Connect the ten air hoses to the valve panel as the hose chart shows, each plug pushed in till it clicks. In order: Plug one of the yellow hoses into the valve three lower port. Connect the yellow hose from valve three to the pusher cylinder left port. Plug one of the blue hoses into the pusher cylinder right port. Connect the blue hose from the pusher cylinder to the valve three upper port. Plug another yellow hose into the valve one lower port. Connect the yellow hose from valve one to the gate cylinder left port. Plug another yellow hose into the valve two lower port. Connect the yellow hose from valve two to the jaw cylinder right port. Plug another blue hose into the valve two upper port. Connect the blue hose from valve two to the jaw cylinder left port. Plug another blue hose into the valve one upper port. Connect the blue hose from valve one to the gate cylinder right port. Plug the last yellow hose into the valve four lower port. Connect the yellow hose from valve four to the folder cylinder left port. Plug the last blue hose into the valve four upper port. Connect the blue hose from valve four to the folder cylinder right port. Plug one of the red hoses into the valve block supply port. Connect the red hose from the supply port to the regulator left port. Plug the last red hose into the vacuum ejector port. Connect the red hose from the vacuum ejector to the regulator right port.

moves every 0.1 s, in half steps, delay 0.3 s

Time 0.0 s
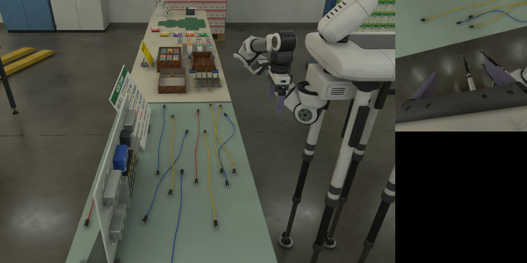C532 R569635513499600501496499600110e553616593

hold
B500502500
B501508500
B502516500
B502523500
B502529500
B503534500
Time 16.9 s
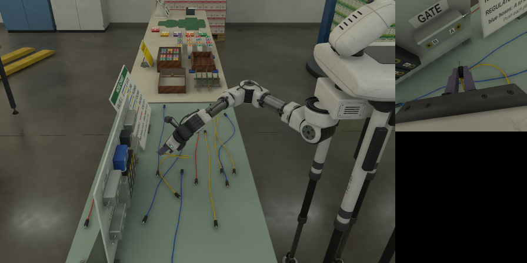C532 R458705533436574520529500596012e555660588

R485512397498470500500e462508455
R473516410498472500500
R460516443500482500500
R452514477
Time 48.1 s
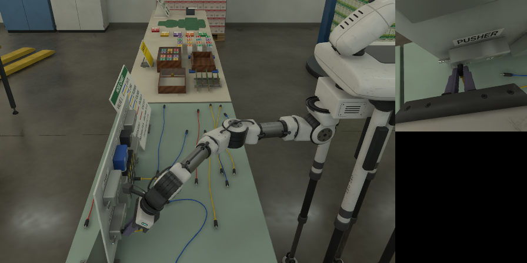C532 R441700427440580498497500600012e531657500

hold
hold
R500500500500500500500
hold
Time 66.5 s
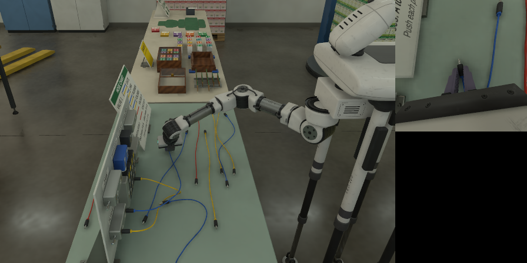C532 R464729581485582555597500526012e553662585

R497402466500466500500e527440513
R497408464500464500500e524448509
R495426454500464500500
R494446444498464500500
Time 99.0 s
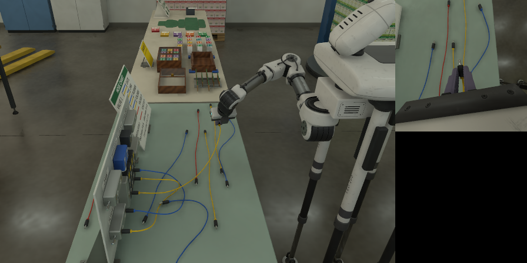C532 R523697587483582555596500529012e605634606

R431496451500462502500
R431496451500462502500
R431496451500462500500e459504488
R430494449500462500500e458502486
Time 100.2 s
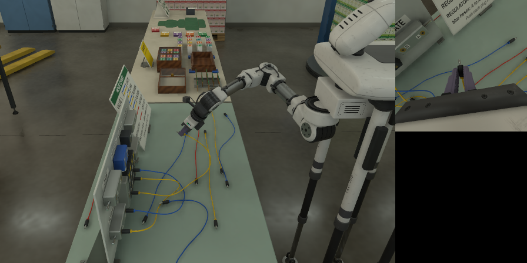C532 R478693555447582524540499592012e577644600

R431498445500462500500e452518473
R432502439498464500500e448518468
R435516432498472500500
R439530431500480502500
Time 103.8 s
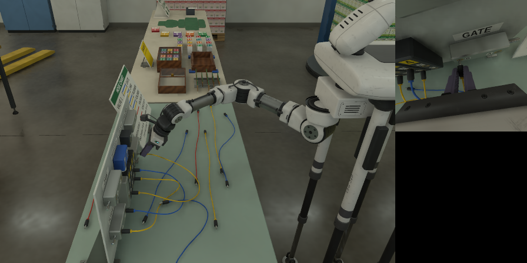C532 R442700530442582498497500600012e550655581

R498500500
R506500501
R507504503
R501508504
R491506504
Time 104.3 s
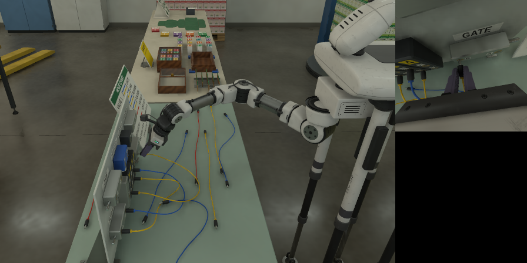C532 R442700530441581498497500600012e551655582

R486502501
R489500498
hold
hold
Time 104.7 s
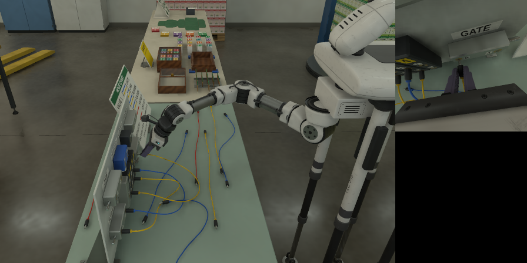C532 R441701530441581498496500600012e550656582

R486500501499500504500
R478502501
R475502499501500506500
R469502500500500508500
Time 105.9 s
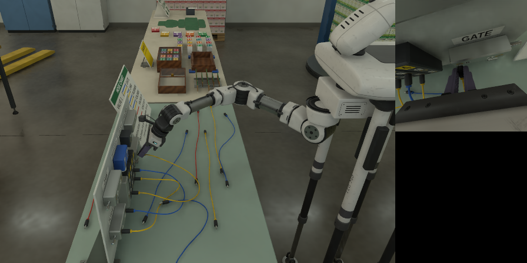C532 R439701530440580498497500600012e549657580

R550484524499514506500e539480539
R578478543500526500500e548468543
R565478558500534500500e542470534
R538496557500536498500e527484521
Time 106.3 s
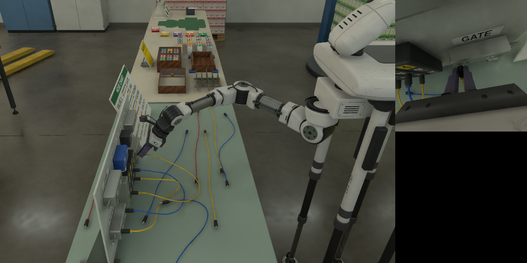C532 R440701530437578499499500600012e553655585

R525504560500536498500e517488513
R519502561502536498500e512488508
R515504564502536498500e507494505
R513508563500536498500e505496503
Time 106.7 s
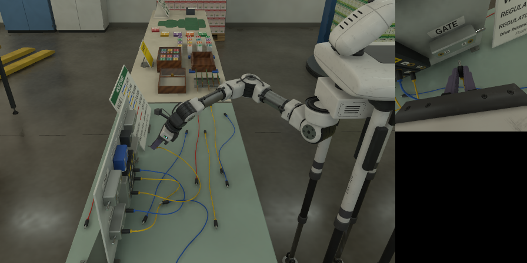C532 R454698544440578516527501596012e560651590

R511510563500536498500e505498503
R509508563500536498500e500500500
R509510563500536498500e498500498
R509510562500536498500e498502498
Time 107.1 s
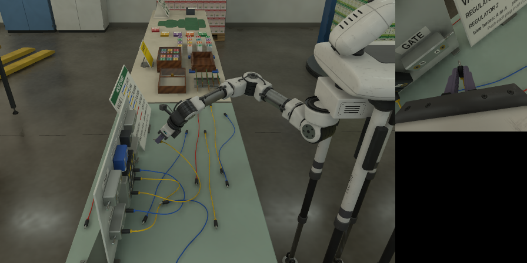C532 R457699556446579530549500587012e561650591

R509510563500536500500e495502497
R507510564500536500500
R507510564500536498500
R509512562500536498500
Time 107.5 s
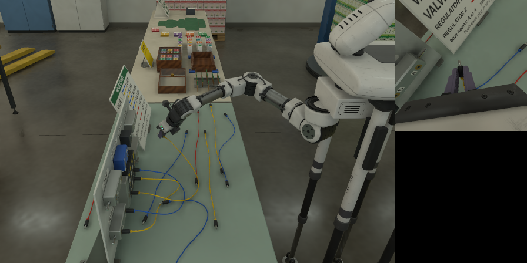C532 R459701570457580542571500571012e561650591

R509510562500536500500e491506494
R509510563500536500500e491506494
R509512563500534498500e488510492
R509518562500534498500e486514491
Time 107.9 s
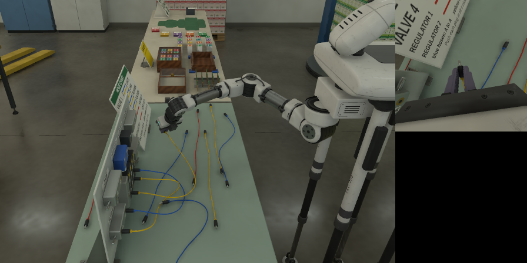C532 R460704584471581551587500549012e559652590

R507524562500536500500e485516489
R508532566500536500500e485522489
R506548566500534500500e481532486
R503560565500532500500
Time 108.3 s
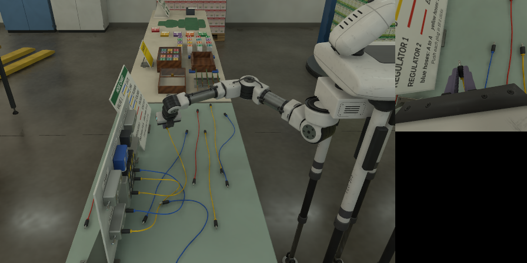C532 R463708600488581557598500520012e557655588

R503558553500526500500
R501552536500518500500
R500546518
R499542506
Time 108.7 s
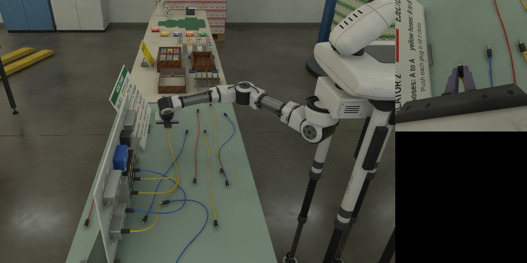C532 R464718613501582557600500498012e552663585

R500526500
hold
hold
hold
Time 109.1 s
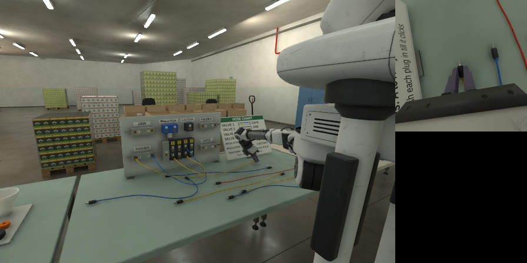C512 R602610549553582521537500407012e610551457

hold
hold
R500498502
hold
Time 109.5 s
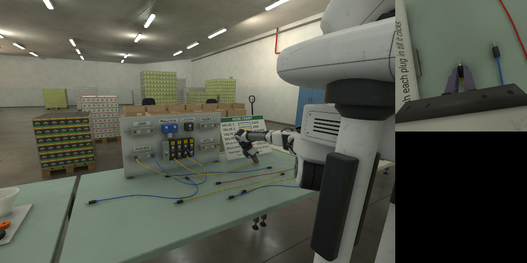C512 R601610549553582522537500407012e610551457

hold
hold
R500500500500500500513
hold
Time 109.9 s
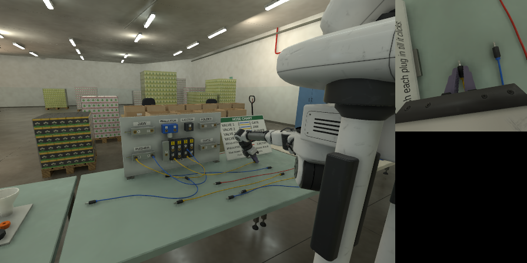C512 R601610549553582522537500407012e609551457

hold
hold
hold
hold
R500480500
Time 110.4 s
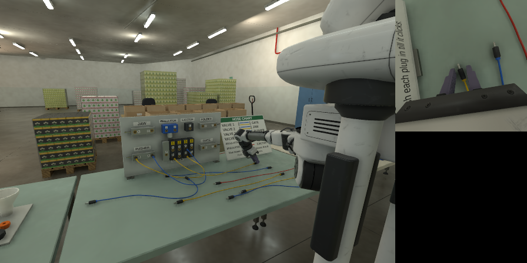C512 R601610549553582522537500407025e609551457

R500444500
R500438500e500460502
R500466500e500478500
Re500496500
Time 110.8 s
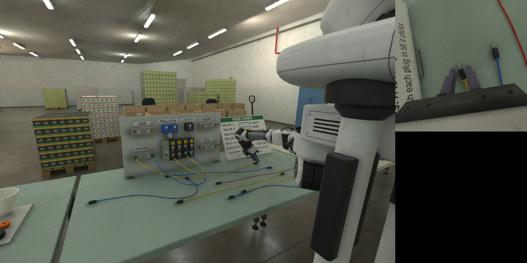C512 R601602549553582522537500407025e610548457

hold
hold
R490496498500496500500
R481498495500490500500
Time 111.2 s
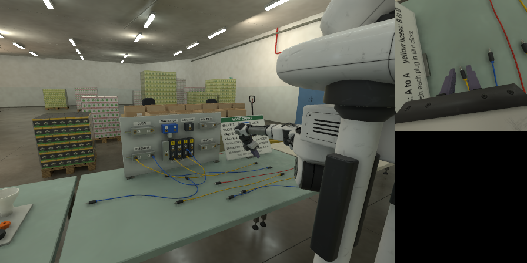C512 R601600549553582522537500407025e610545456

R473508493500484500500
R467520494500480500500
R468526494500482502500
R478526497500488502500
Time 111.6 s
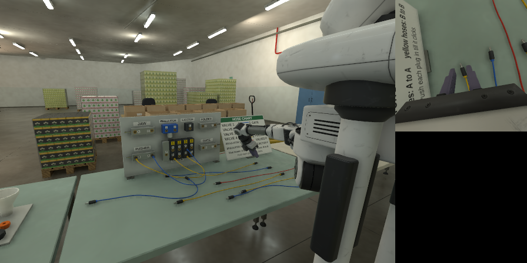C512 R598600548552582525543500410025e612545456

R490516498
hold
R500500500
hold
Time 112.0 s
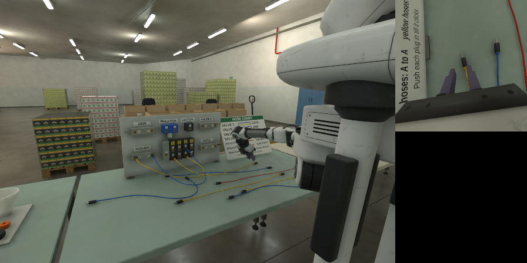C512 R593605548549582530552500414025e613547456

R502502500
R518510502500498500500
R533520506500496500500e518500492
R533532506500496500500e516508496
R521538505
R510528502
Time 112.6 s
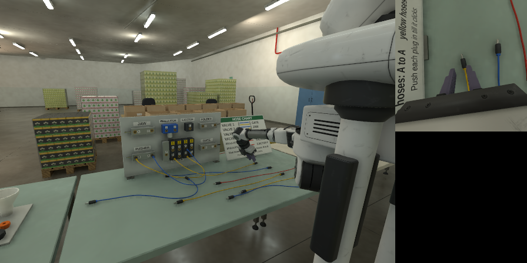C512 R597608548548582531553500415025e615547455

hold
hold
R502502500498500500474
R501500502
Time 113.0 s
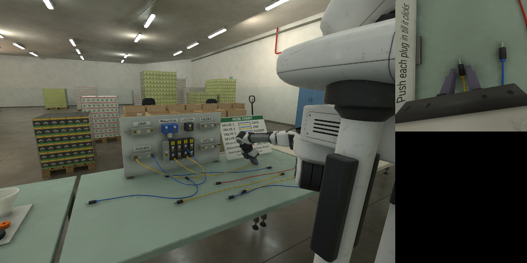C512 R599612549548582531554501416025e616550454

hold
R500500500
hold
hold
hold
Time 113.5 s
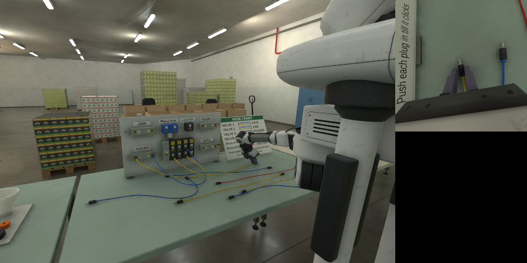C512 R599612549548582531554500416012e616550455

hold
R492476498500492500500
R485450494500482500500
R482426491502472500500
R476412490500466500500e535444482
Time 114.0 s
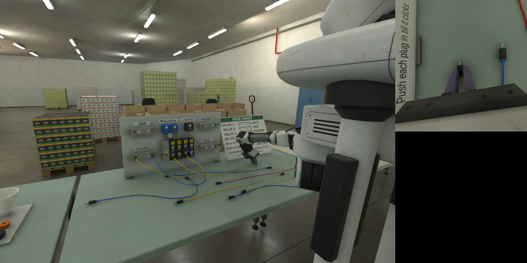C512 R599611549548582532556500417012e617549454

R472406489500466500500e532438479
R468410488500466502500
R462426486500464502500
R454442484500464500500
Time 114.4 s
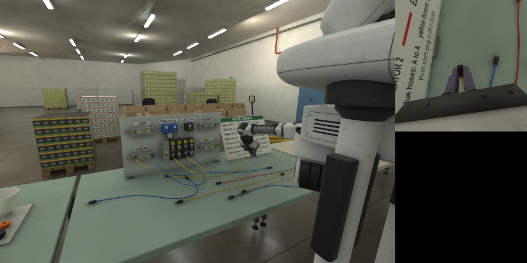C512 R593592547539581543574500432012e624538450

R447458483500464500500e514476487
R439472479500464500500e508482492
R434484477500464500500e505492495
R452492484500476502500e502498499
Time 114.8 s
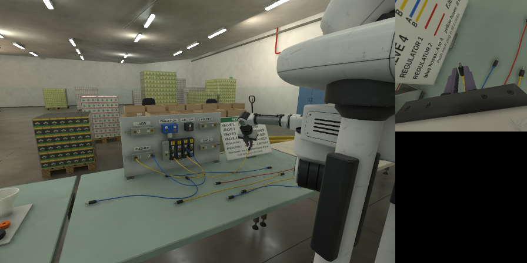C512 R582578542524582552591500458000e629531447

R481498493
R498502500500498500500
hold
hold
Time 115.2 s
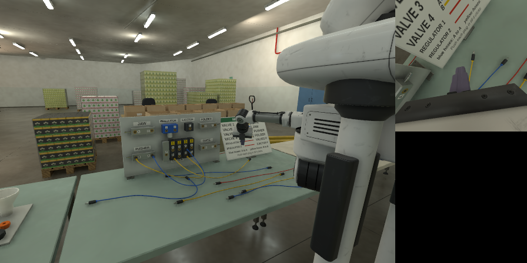C512 R574577540517582555596500471000e630530446

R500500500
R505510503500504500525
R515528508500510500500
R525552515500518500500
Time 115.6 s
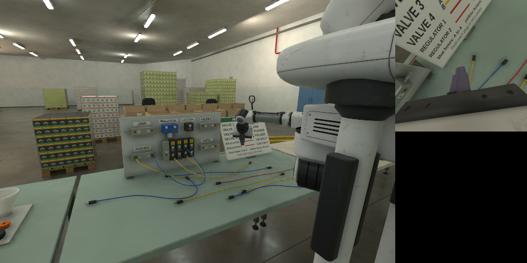C512 R574577540517581556596500472000e630530446

R534572521500526500500e489532512
R540582522500530500500e482534516
R542584523500532500500
R536574519500528500500
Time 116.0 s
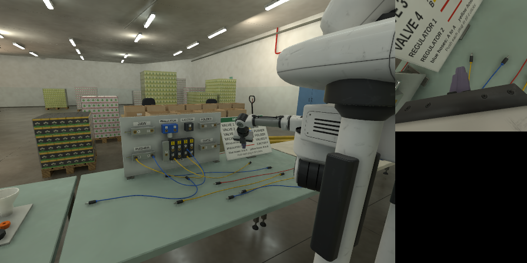C512 R579587543523582553591500460010e628535448

R529560516500522500500
R518538509500514500500
R508516502
hold
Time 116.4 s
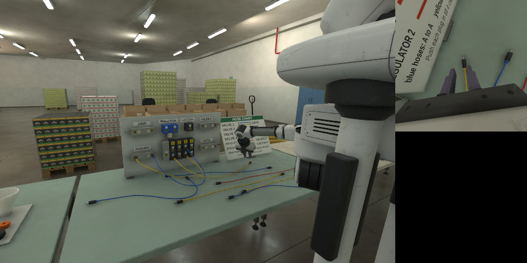C512 R587603547534582547581500441025e624544451

R502498500
hold
R503506505
R509518513500502500500
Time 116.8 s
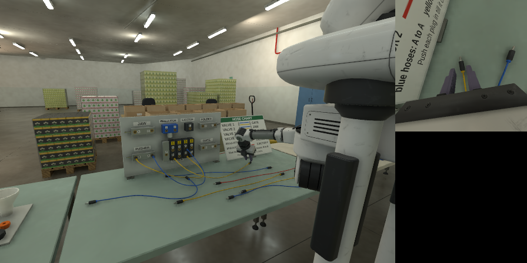C512 R588605548535582546580500439025e623546451

R513530516e488514507
R508536510e490512506
R505528503
R502514500500500500500
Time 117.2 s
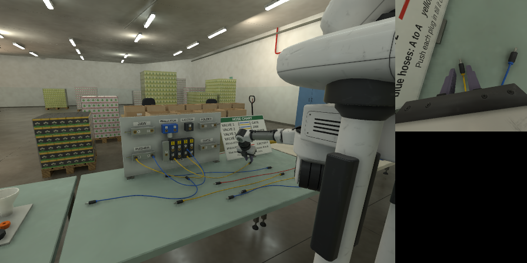C512 R590610550535582545579500439025e622548452

R502502500
hold
hold
R502500500500500500475
R500498502
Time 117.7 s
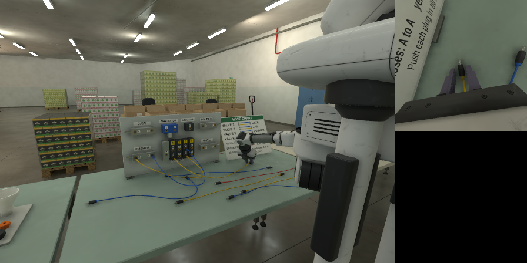C512 R591612550535582545579500439025e622549452

hold
hold
hold
hold
hold
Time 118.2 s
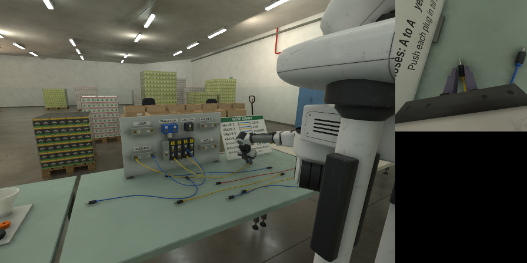C512 R591612551535582545579500439012e622549452

hold
R495476497500494500500
R487448495500486500500
R482422491500478500500
R476408490500474500500e525448484
R470402488500470500500e520444484
